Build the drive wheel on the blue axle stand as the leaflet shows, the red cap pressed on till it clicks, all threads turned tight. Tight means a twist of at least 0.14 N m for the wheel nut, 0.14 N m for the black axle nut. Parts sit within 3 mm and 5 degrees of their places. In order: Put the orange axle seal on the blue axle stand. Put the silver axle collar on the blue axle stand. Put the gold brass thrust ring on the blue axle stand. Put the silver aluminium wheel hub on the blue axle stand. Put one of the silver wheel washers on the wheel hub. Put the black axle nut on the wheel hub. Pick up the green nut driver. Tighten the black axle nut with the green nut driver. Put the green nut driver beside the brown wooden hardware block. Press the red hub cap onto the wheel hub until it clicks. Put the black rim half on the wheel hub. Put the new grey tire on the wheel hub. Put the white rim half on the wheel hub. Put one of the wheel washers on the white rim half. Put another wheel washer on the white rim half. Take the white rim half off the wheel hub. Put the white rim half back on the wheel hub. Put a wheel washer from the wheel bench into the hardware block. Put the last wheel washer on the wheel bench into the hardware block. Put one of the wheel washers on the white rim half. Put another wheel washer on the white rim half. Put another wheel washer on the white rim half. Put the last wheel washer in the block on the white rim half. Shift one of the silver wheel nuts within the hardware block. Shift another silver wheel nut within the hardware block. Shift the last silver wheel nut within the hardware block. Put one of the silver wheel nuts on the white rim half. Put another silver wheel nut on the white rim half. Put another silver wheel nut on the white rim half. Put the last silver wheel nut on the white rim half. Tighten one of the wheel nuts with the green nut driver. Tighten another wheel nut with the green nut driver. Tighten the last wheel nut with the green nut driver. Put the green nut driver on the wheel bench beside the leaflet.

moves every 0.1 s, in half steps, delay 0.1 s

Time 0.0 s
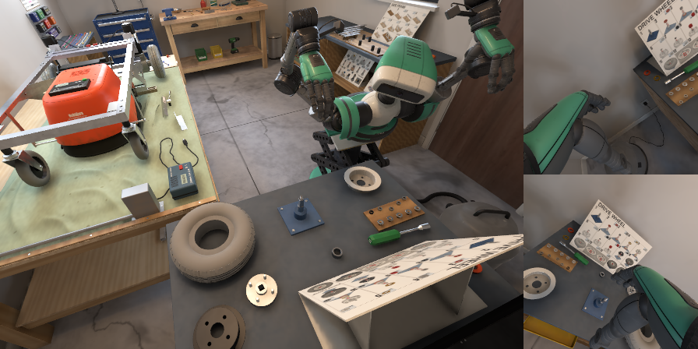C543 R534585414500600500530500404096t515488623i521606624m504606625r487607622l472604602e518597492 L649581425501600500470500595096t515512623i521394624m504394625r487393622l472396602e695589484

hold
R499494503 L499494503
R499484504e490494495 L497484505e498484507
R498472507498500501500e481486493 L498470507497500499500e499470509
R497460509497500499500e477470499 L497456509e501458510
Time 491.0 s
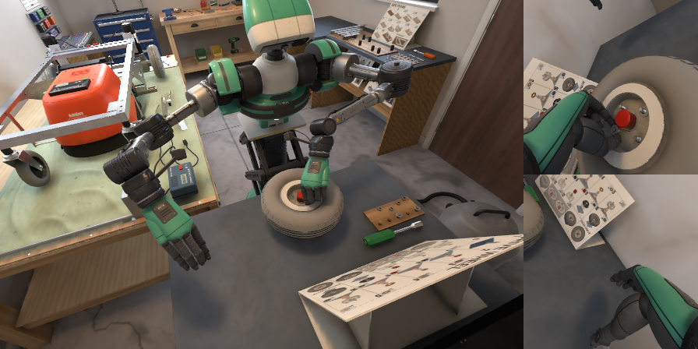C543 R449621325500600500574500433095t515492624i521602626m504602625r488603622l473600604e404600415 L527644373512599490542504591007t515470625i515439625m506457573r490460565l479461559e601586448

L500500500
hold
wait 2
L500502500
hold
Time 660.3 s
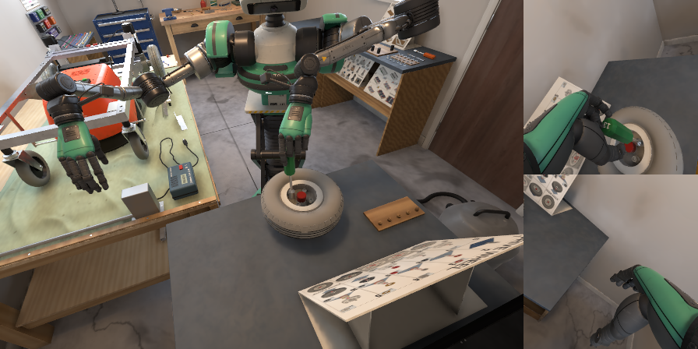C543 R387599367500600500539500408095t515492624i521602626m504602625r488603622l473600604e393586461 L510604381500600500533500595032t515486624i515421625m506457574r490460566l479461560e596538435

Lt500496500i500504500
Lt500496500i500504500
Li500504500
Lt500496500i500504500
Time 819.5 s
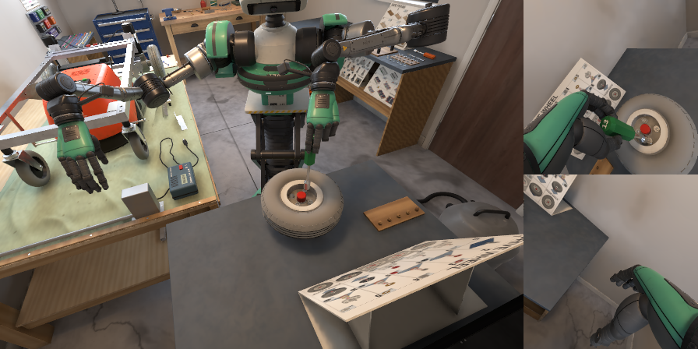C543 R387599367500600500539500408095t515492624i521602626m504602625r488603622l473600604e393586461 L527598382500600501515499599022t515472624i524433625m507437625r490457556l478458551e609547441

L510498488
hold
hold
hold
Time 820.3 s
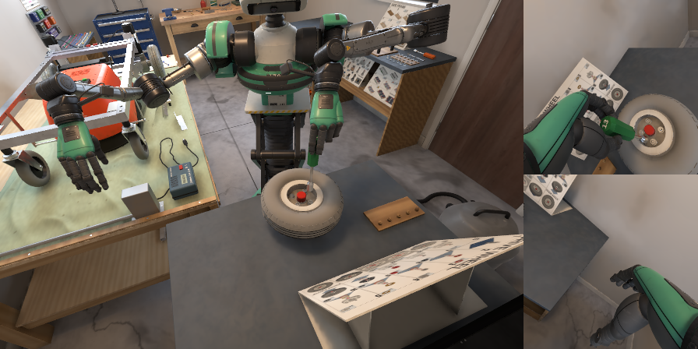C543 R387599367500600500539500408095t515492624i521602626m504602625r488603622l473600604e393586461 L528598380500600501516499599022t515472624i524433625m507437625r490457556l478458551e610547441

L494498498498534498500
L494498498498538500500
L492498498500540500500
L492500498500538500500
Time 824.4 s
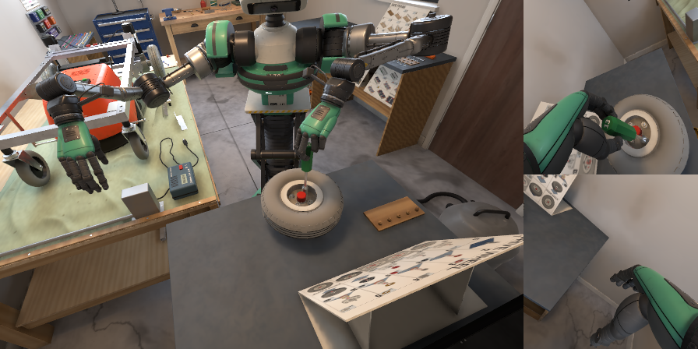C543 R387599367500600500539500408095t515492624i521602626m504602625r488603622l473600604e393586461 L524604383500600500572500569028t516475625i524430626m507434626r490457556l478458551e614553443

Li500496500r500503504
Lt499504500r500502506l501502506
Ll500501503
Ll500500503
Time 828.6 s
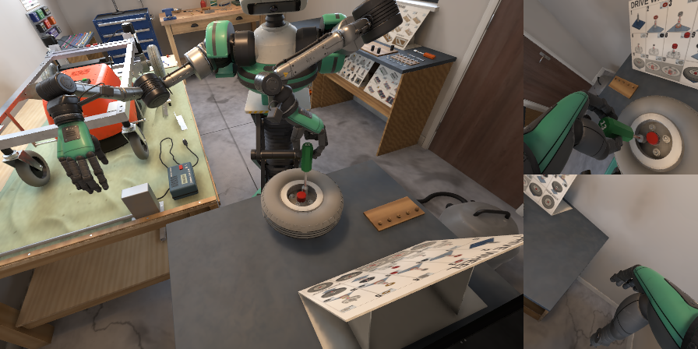C543 R387599367500600500539500408095t515492624i521602626m504602625r488603622l473600604e393586461 L524606384500600500400500506025t515474625i524434626m506434625r490460565l478461559e568535427

L500500502500512500500i499508498m500503499r500500497
L500500500498542500500i499509498l501500498
L500500500498580500500r500500497l500500498e544478521
L502498500500604500500t501487497m500504499l500500498
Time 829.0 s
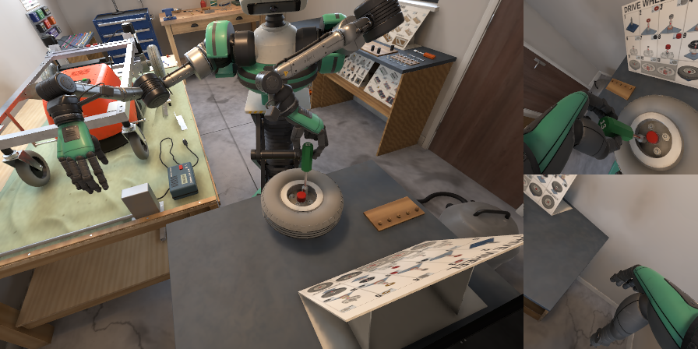C543 R387599366500600500539500408095t515492624i521602626m504602625r488603622l473600604e393586461 L524606384500600500402500519024t515473624i524434626m506435625r490460561l479460556e570535428

L502498502500610500500t501485496i499510497r500499497l500500498
L500498500498612500500t501484496m500505498r500499497l500499498e588496537
L500498500498612500500t502484496l500499498
L502498500498612500500i498510497r500499498l500499498e597520545
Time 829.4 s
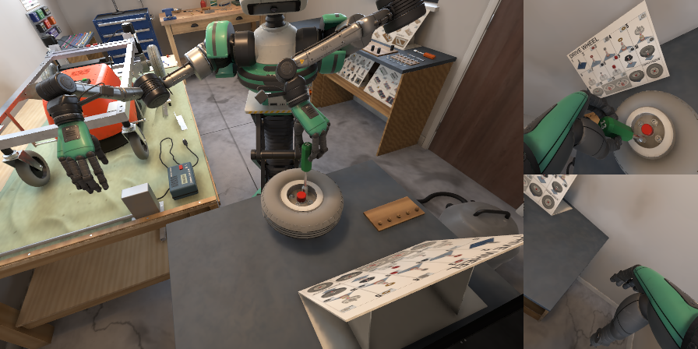C543 R387599367501600500539500408095t515492624i521602626m504602625r488603622l473600604e393586461 L524606384499600500443500582023t514473624i524434626m506435625r490459558l479460553e586532434

L502498500500610500500m500504499
L502498500500608500500
L502498500498604500500r500498499l500499499e568544537
L504498498498598500500
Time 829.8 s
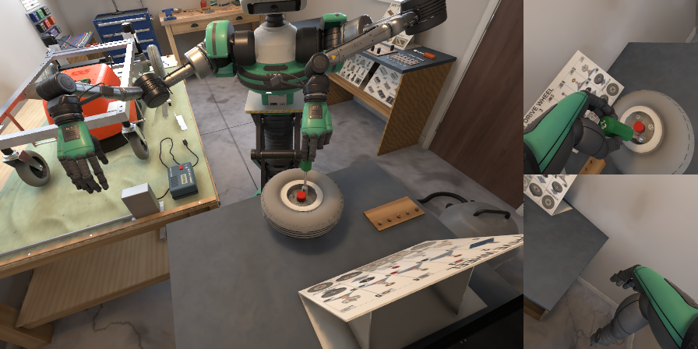C543 R387599367501600500539500408095t515492624i521602626m504602625r488603622l473600604e393586461 L524606384500600501518499598023t514473624i524434626m506435625r490458556l478459551e605538441

L502496498500592502500
L502496496500588502500
L500496496500588502500e514568486
L500498498500590500500e500580470
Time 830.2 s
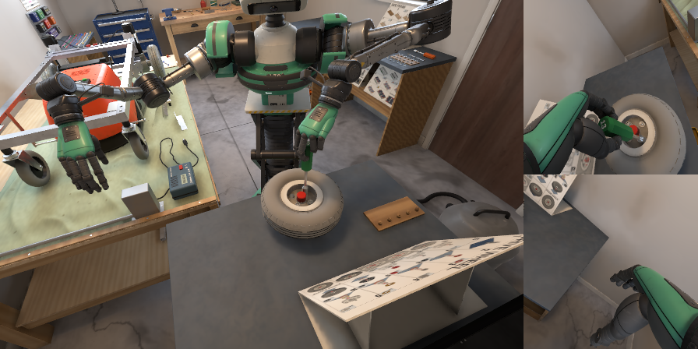C543 R387599367500600500539500408095t515492624i521602626m504602625r488603622l473600604e393586461 L524606384501600500576499565023t514473624i524434626m506435625r490457556l478458551e613547444

L502500500502596500500
L502500500500604500500
L500500500500610500500
L498500502500614500500
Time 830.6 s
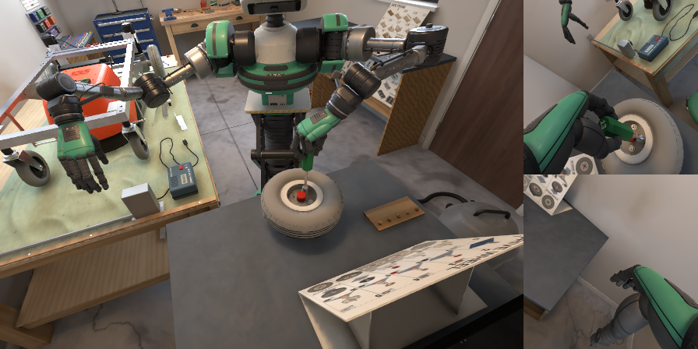C543 R388599366500600500539500408095t515492624i521602626m504602625r488603622l473600604e393586461 L524606384501600500600499503023t514473624i524434626m506435625r490457556l478458551e609559437

L498502502500614500500e413506439
L498502502500612500500
L498500500498612498500e399488451
L498502502498612498500
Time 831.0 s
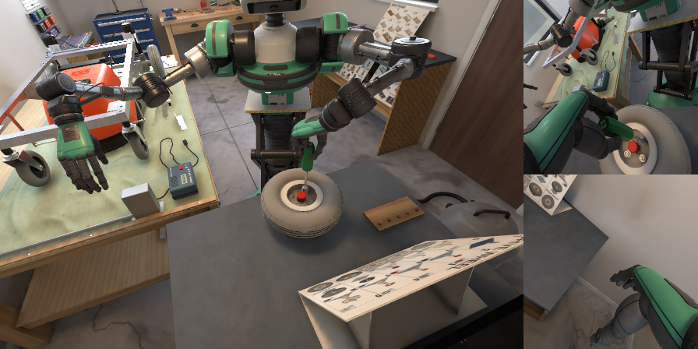C543 R387599366500600500539500408095t515492624i521602626m504602625r488603622l473600604e393586461 L524606384499600500571501430023t514473624i524434626m506435625r490457556l478458551e592562426

L500500502498610496500t503485496i498512497e406484469
L498500502498608496500e414456483
Re500502500 L500500500498606496500e416422497
L502500500498608496500e424418507
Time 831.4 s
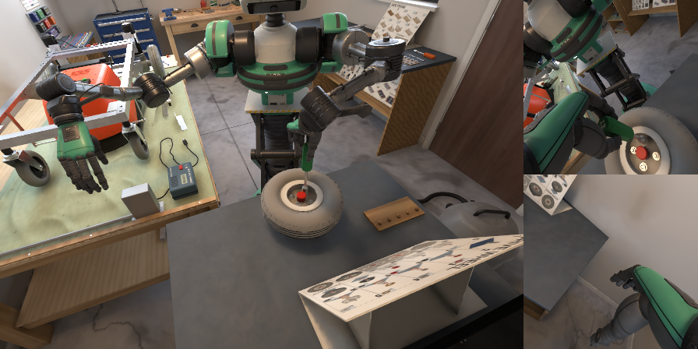C543 R387599366500600500539500408095t515492624i521602626m504602625r488603622l473600604e393586461 L524606384499600500501500400023t515473624i524434626m506435625r490457556l478458551e574558421

L504500498498594496500e450440513
L502500500498556498500
hold
hold
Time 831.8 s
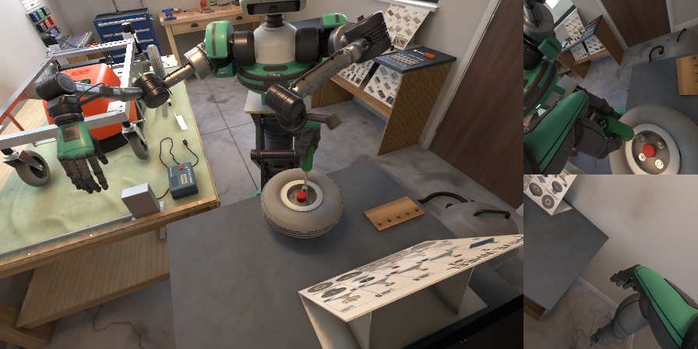C543 R387599367501600500539500408095t515492624i521602626m504602625r488603622l473600604e393586461 L524606384500600500443500418023t515473624i524434626m506435625r490457556l478458551e563546423

hold
hold
Lt501487497i499510497m500503499
L500500500500498500500t501495499i499504499m500501500
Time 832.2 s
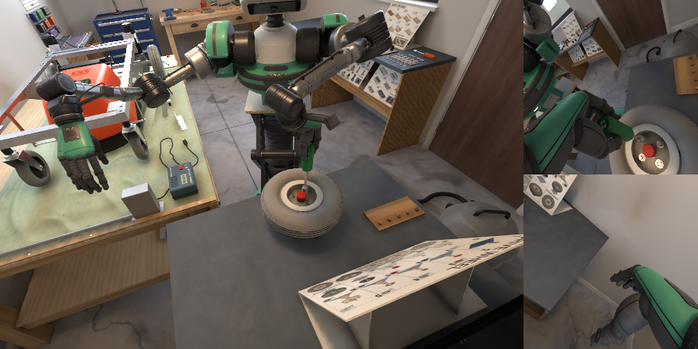C543 R387599367500600500539500408095t515492624i521602626m504602625r488603622l473600604e393586461 L524606384500600500442500418023t515473624i524434626m506435625r490457556l478458551e563546423

Lt500501500i500499500m500499500
L502500500500490500500t500501500
L500500500500454500500t500501500i500498500m500498500e508506498
L500500500500416500500t500502500i500498500m500497500
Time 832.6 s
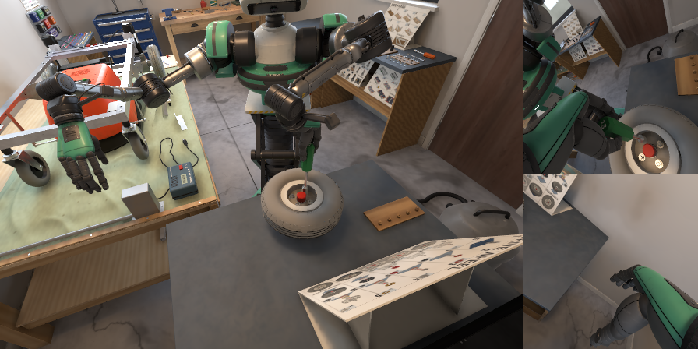C543 R387599367500600500539500408095t515492624i521602626m504602625r488603622l473600604e393586461 L524606384500600500445500417027t515475625i524432626m506434625r490457556l478458551e563546422

L502500500500396500500t500504500i500495500m500495500e544506503
L504500500502390502500t500505500i500494500m500494500r500501502l500501501
L502498500502390502500m500495500r500502506l501502505e582510515
L502496500500390502500i500498499r500502504l500502504e600522521
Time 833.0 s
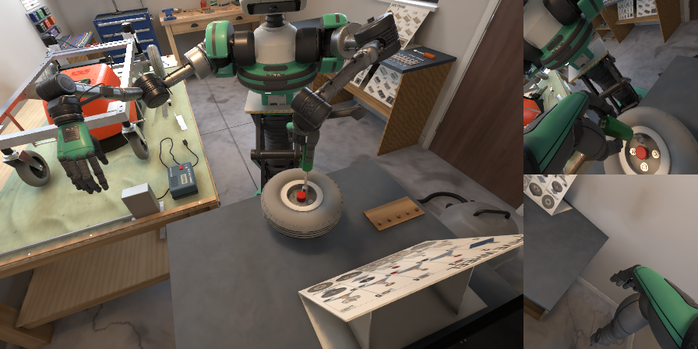C543 R387599366501600500539500408095t515492624i521602626m504602625r488603622l473600604e393586461 L524606384501600500508499400035t515478625i524428626m506429625r490457556l478458551e571548423

L502496500500390502500r500502506l501502506e608526531
L502494500500390502500r500501505
L502496500500390502500l501500504e597492557
L502498500498390502500i500501500l500500502
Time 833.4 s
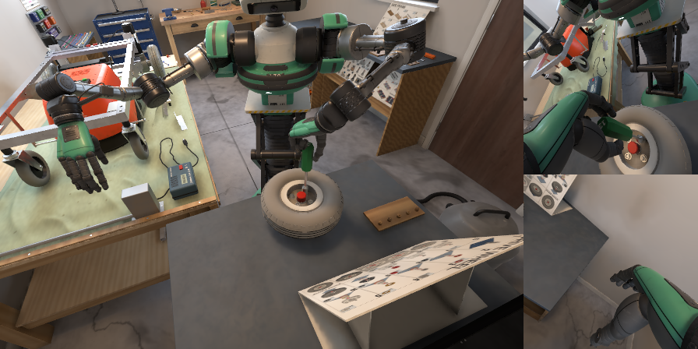C543 R387599366501600500539500408095t515492624i521602626m504602625r488603622l473600604e393586461 L524606384501600500576499435039t514480625i524426625m506426625r490460563l479461558e592551428

L500498500498390502500r500500501l500500501e573472565
L500496500498392502500
L500496502498398502500e535448558
L498496502498406502500e509428550
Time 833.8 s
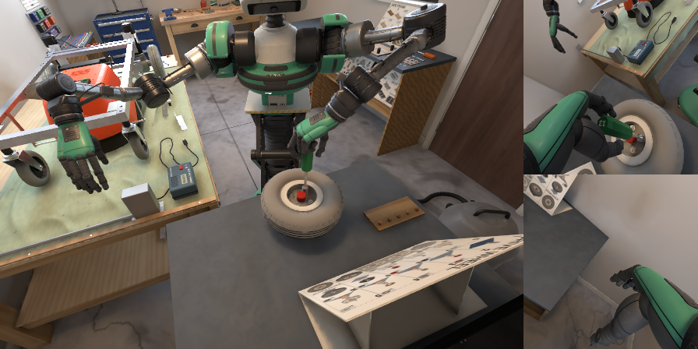C543 R387599367501600500539500408095t515492624i521602626m504602625r488603622l473600604e393586461 L524606384501600501600498507039t514480625i524427625m506426625r490460565l479461559e607546439

L498496502498414502500
L498498502500424502500
L498500502500430502500
L498500500500430500500e442428517
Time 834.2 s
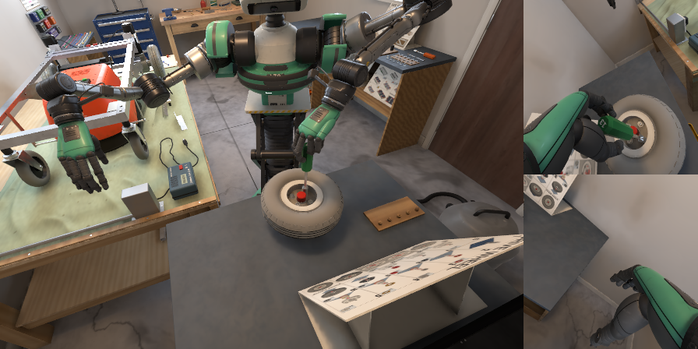C543 R387599367500600500539500408095t515492624i521602626m504602625r488603622l473600604e393586461 L524606384500600500577500564039t515480625i524427625m506426625r490460566l479461559e605530448

L500500502500428500500e456458505
L500500500500426500500e474488490
L500500500500418502500e480510472
L498500498500404502500e477530450
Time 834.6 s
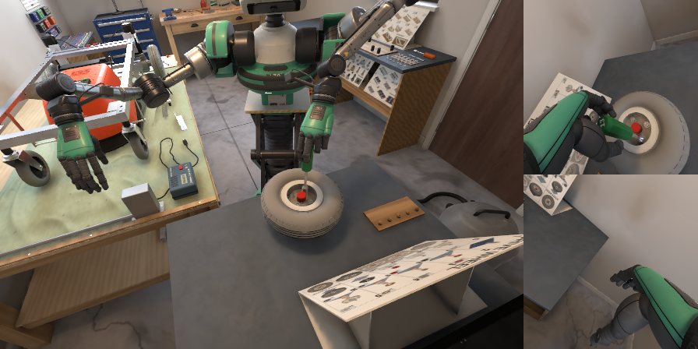C543 R387599367500600500539500408095t515492624i521602626m504602625r488603622l473600604e393586461 L524606384500600500536500593039t515480625i524427625m506426625r490460566l479461559e597520450

L498498498500394502500e461534438
L498500500502390500500
L498502502502390500500
L496500504502390500500
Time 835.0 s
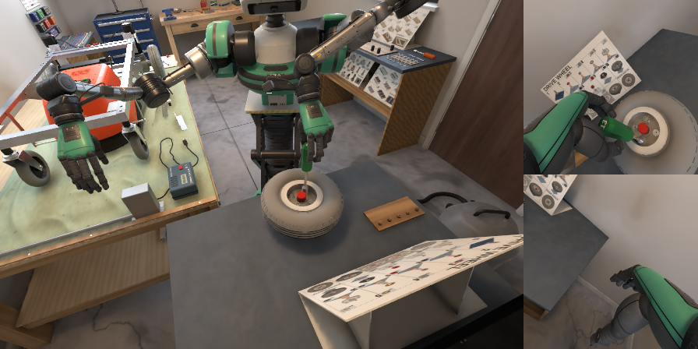C543 R388599366500600500539500408095t515492624i521602626m504602625r488603622l473600604e393586461 L524606383499600500465500594039t515480625i524427625m506426625r490460566l479461559e588525440

L498500502502390500500e410506465
L498502502502390502500
L500502502502390502500
L500502502502390500500e442532473
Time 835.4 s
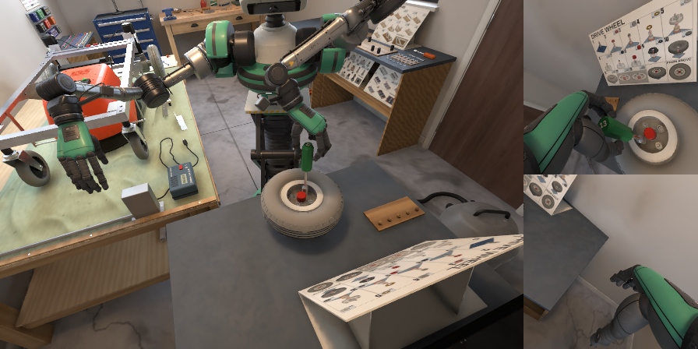C543 R387599367500600500539500408095t515492624i521602626m504602625r488603622l473600604e393586461 L524606384499600499409500542039t515480625i524427625m506426625r490460566l479461559e570526433

L500500500502414500500
L498500500502456500500
hold
hold
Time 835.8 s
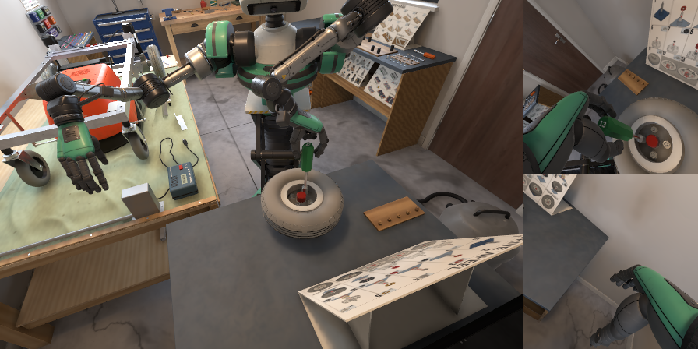C543 R387599366500600500539500408095t515492624i521602626m504602625r488603622l473600604e393586461 L524606384500600500401500484039t515480625i524427625m506426625r490460566l479461559e561532429

hold
Lt500494500i500504500m500505500
hold
Lt500494500i500504500m500505500
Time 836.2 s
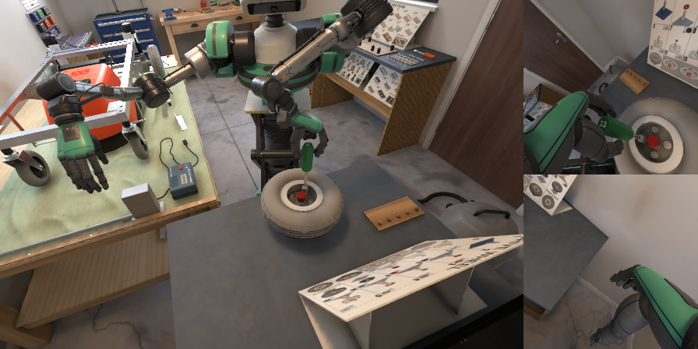C543 R387599367500600500539500408095t515492624i521602626m504602625r488603622l473600604e393586461 L524606384500600500401500484037t515479625i524428625m506427625r490460566l479461559e561532429

Lt500495500i500504500m500505500
Lt500495500i500504500m500505500
Lt500500499i500499500m500505500
Lt501495499i500501500m500501500
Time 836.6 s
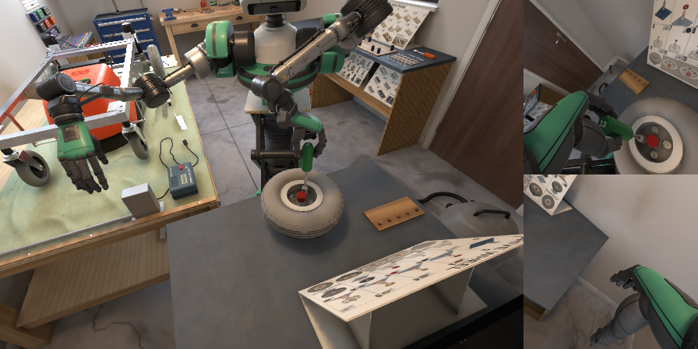C543 R387599367500600500539500408095t515492624i521602626m504602625r488603622l473600604e393586461 L524606384500600500401500484026t515474625i524432625m506434626r490460566l479461559e561532429

Lt501489497i499504499m500502498r500500498l500500498
Lt501487497m500503498r500500497l501500497
Lt501490497
L500498502500504500500t501490498i499506499m500505499r500500497l501499497
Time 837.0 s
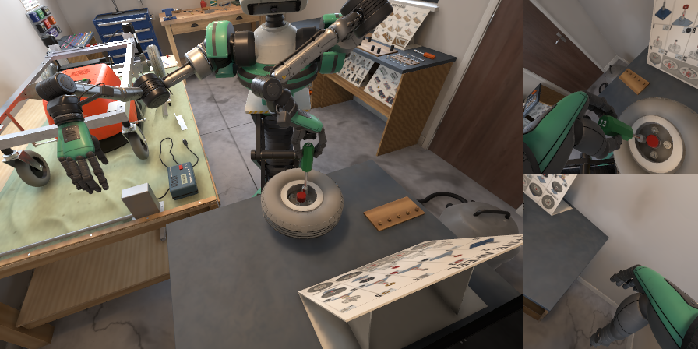C543 R387599367500600500539500408095t515492624i521602626m504602625r488603622l473600604e393586461 L524606384500600500401500484024t515472624i524431625m506434625r490460564l479461558e561532429

L500498502500508500500r500500497
L500498500498532500500m500505498l500500498
L502500500498570500500t500489497r500500497l500500498
L502498500500598500500l500500498e562484517
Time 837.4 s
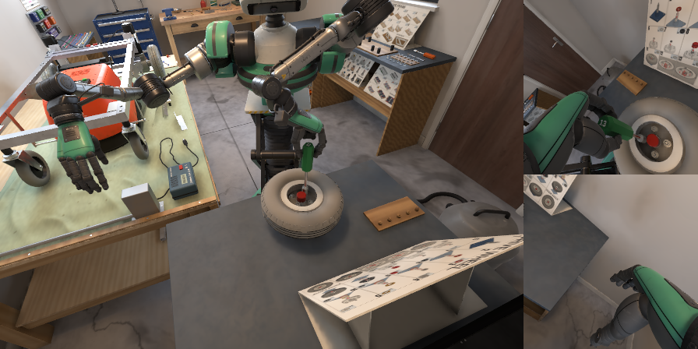C543 R387599366500600500539500408095t515492624i521602626m504602625r488603622l473600604e393586461 L524606384500600500400500494024t515472624i523432625m506434625r491460560l479460555e562531429

L502498500500608500500t501487496i500506498m500505498r499499497l500499498
L502498500498608500500t501486496i499507498m500506498l500499498
L500498502498608500500
L500496502500608500500r500499499l500499499e592500539
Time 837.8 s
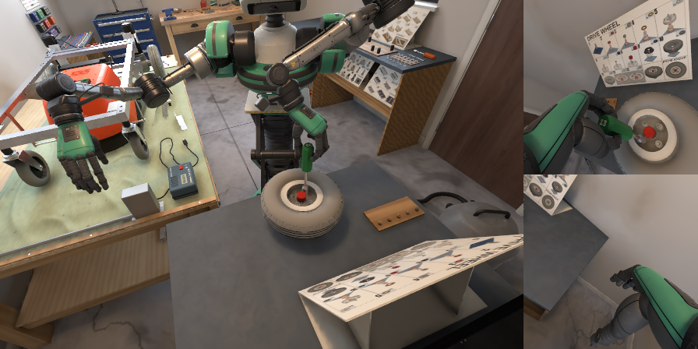C543 R387599367501600500539500408095t515492624i521602626m504602625r488603622l473600604e393586461 L524606384500600500422500563023t515471624i524432625m506434625r490459557l479460552e577528433

L500496500500606500500r500498499
L502496500498606500500e595526541
L502496500498608500500
L504496500498604500500e580542539
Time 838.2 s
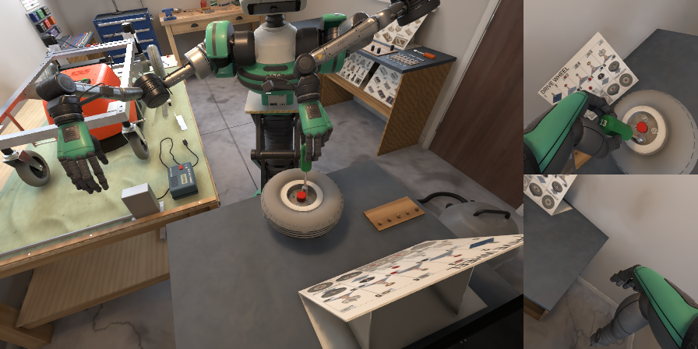C543 R387599367501600500539500408095t515492624i521602626m504602625r488603622l473600604e393586461 L524606384500600501488499599023t515471624i523432625m506434625r490458556l478459551e596531440

L504498498500596500500
L502498498500590500500
L500498496500588502500e538562504
L500498498500586502500e530578492
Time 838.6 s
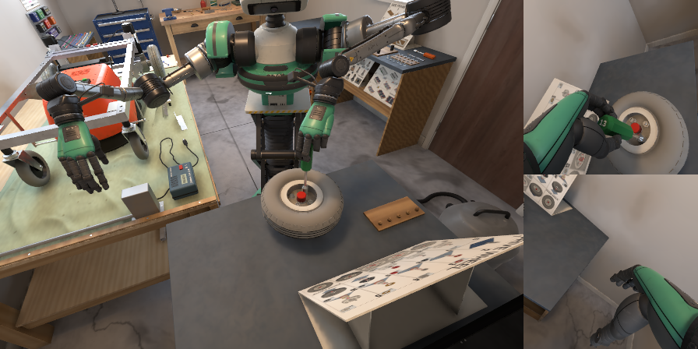C543 R387599367500600500539500408095t515492624i521602626m504602625r488603622l473600604e393586461 L524606384501600500556499583023t515471624i523432625m506434625r490457556l478459551e610539445

L502498498500588502500e518590480
L504498498500594500500e498582468
L502500500502600500500
L498500500502604500500
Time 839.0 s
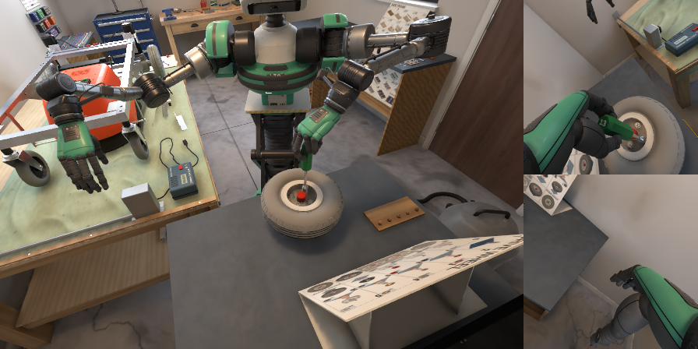C543 R387599367500600500539500408095t515492624i521602626m504602625r488603622l473600604e393586461 L524606384501600500594499533023t515471624i523432625m506434625r490457556l478459551e613556441

L498500500500608500500e439522443
L498500502500610500500
L498500502500610500500e415506443
L498502502500608500500e407496447
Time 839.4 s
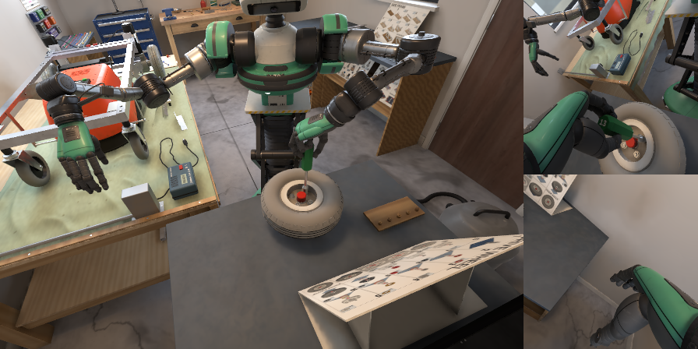C543 R387599366500600500539500408095t515492624i521602626m504602625r488603622l473600604e393587461 L524606384500600500591500459023t515471624i523432625m506434625r490457556l478459551e601562431

L498502502498608498500
L500502502498610498500e404492461
Re496496502 L500502502498608498500
L498500500498604496500e416456485
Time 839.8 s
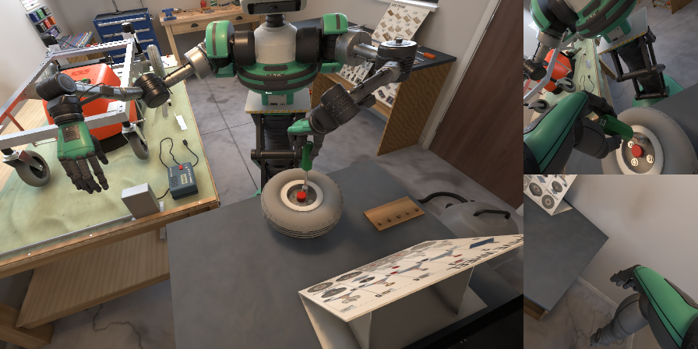C543 R387599367500600500539500408095t515492624i521602626m504602625r488603622l473600604e393586461 L524606384499600500537500407023t515471624i523432625m506434625r490457556l478459551e582561422

Re498494500 L498498500498602496500e418422497
L502498500496604496500e428414509
L504498500498594496500e448440511
L502498500500556498500
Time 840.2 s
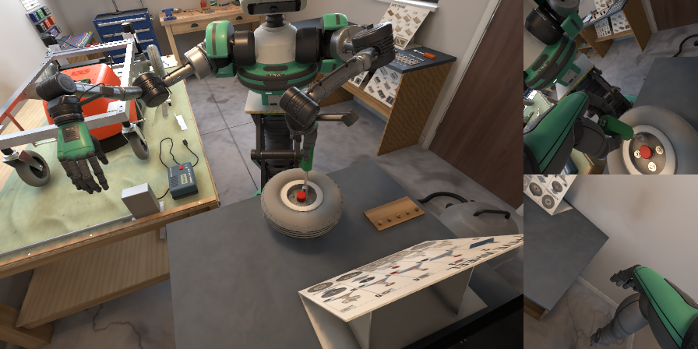C543 R387599367500600500539500408095t515492624i521602626m504602625r488603622l473600604e392586461 L524606384499600500464500407023t515471624i523431625m506434625r490457556l478459551e566549422

L502498500500520498500t500487496i500508498
hold
hold
hold
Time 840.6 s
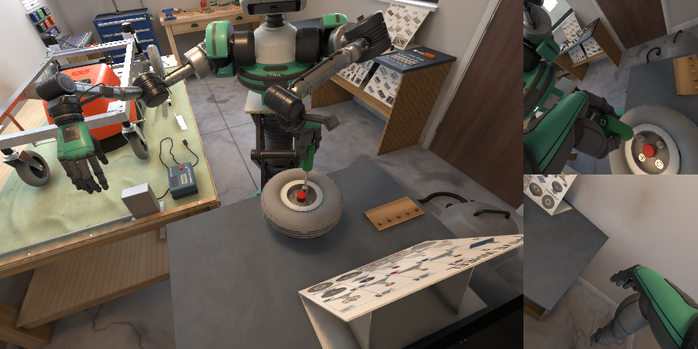C543 R387599366500600500539500408095t515492624i521602626m504602625r488603622l473600604e392586461 L524606384500600500442500418023t514471624i524432625m506434625r490457556l478459551e563546423

hold
L498498500
Lt502488497m500507497
hold
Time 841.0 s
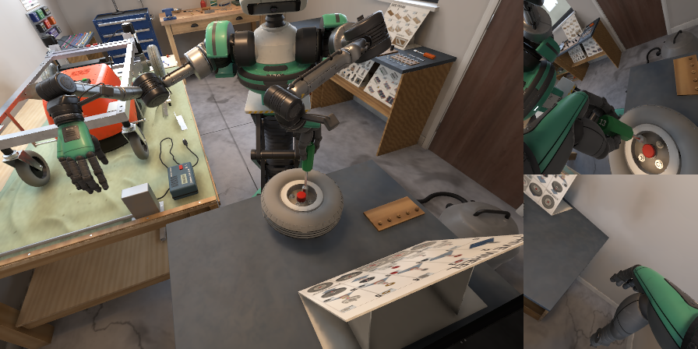C543 R387599367500600500539500408095t515492624i521602626m504602625r488603622l473600604e392586461 L524606384501600500442500418023t514471624i525432625m506434625r490457556l478459551e563546422

hold
L500498502t501492498i499505499m500504499
Lt500498500i500501500m500501500
L500498502500498502500t500501500i500499500m500499500
L500498500500490502500t500501500i500498500m500498500
L502498500500452500500t500501500i500498500m500498500e510504500
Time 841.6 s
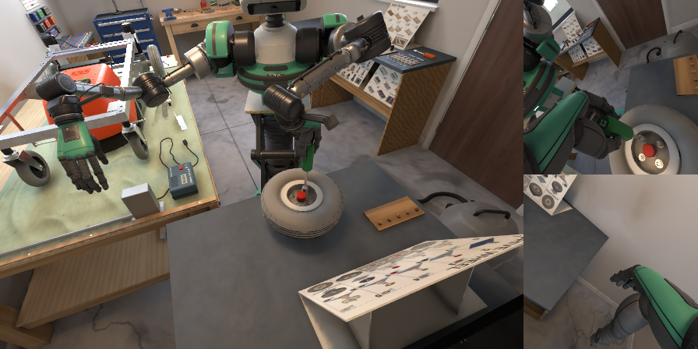C543 R387599367500600500539500408095t515492624i521602626m504602625r488603622l473600604e392586461 L524606384500600500443500418025t514473624i525431625m506434625r490457556l478459551e563546423

L502500500500410500500t500502500i500497500m500497500
L502500500500388500500t500506500i500495500m500494500r500501502l500501501e548508501
L502498500502384502500t501506500i499497500r500503503l500501504
L502496500502384502500r500502506l500501503e594518517
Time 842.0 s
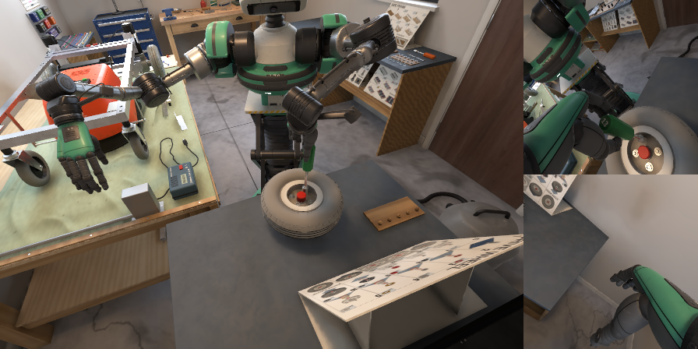C543 R387599367501600500539500408095t515492624i521602626m504602625r488603622l473600604e392586461 L524606384501600499492499400032t513476624i525427625m506430625r490458556l478459551e568547422

L502498500500384502500t501502500r500501504l501501505e608528523
L502498500500382502500r500500503l501501504
L502496500500382502500r500500502l501501504
L500496500500384502500r500500502l500500502
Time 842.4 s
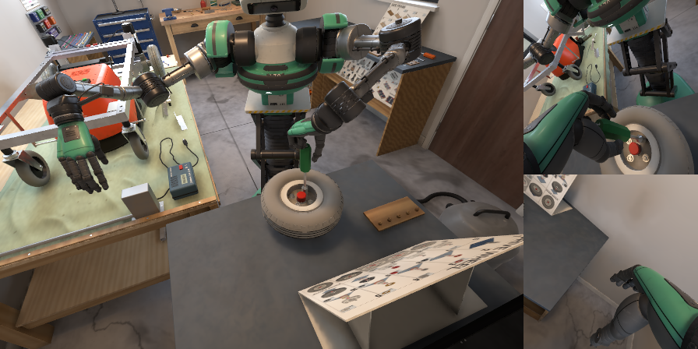C543 R387599366500600500539500408095t515492624i521602626m504602625r488603622l473600604e392586461 L524606384502600500568499427038t515480624i524426625m506427625r490460562l479461557e589551426

L500498500498384502500r500500502e583474567
L500496502498386502500r500500502l500500501
L500496502498390502500r500500502e545450563
L500498502498400504500e519436554
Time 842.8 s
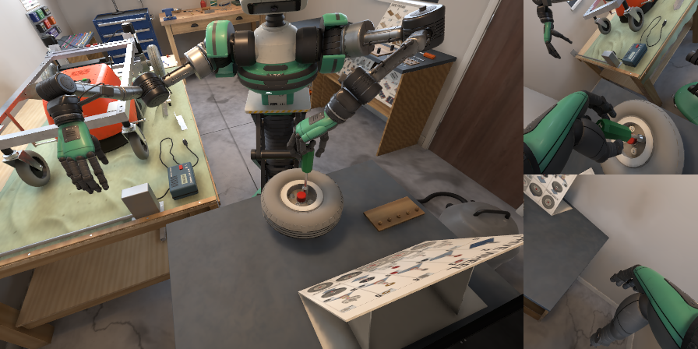C543 R387599367501600500539500408095t515492624i521602626m504602625r488603622l473600604e392586461 L524606384502600501600498500039t515480624i524426625m506426625r490460565l478461559e606546438

L498498502498410502500
L496498502500418500500
L498500502500424500500
L500500502500428500500e440422523
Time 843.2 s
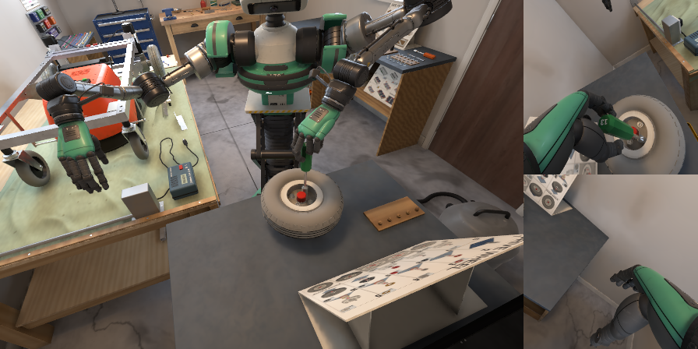C543 R387599367500600500539500408095t515492624i521602626m504602625r488603622l473600604e392586461 L524606384500600501578499562039t515480624i524426625m506426625r490460566l479461560e605531447

L500498502500430502500e452450511
L500500500500424502500e466480492
L500498498500412500500e474502474
L498500498500402500500e471522454
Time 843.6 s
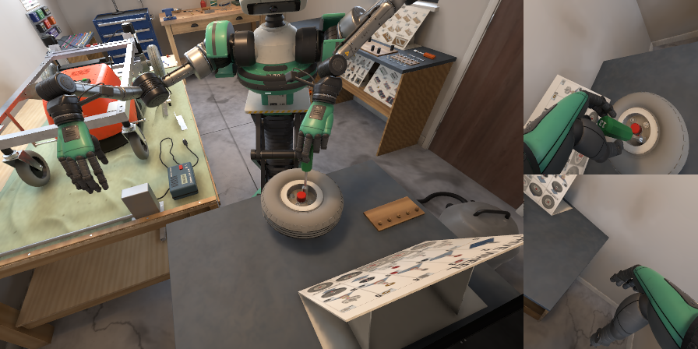C543 R387599367500600500539500408095t515492624i521602626m504602625r488603622l473600604e392586461 L524606384500600501537500593039t515480624i524426625m506426625r490460566l479461560e596519450

L498500500500392502500e465538438
L498500500500386502500e441530435
L498502500502384500500
L498502502502384500500
